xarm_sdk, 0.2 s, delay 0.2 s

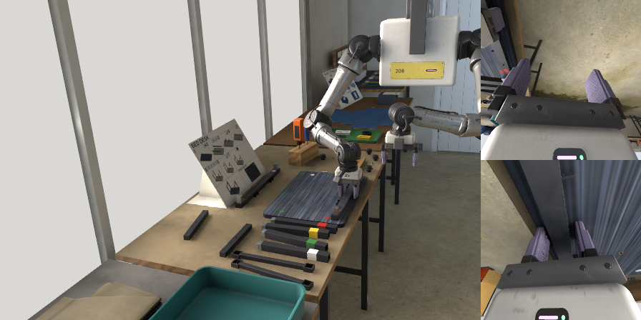R 451 -202 30, 0 0 -100, -1 -100 0, 46. L 471 -14 190, 0 0 -100, 0 100 0, 94. Base. Camera 2090 154 754, -85 -43 -32, -42 90 -8
right.set_servo_cartesian([451.1, -202.3, 30.4, 180.0, 0.3, -0.4])
right.set_gripper_position(419)
left.set_servo_cartesian([470.7, -14.2, 189.7, 180.0, 0.0, -180.0])
left.set_gripper_position(850)
base.move(0.0, 0.0, 0.0)

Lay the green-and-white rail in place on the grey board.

right.set_servo_cartesian([450.1, -204.8, 51.9, 180.1, 0.3, 0.4])
right.set_gripper_position(420)
left.set_servo_cartesian([470.8, -14.1, 189.7, 180.0, 0.0, -180.0])
